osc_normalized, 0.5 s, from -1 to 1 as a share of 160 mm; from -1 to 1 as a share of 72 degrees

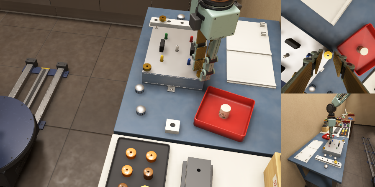R 988 -47 83, 0 0 -100, 47 -88 0, 38. Camera 916 -806 782, -10 66 -74, 99 17 1

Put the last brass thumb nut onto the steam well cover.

[-0.164, 0.337, 0.168, -0.004, -0.007, 0.270, 0.57]
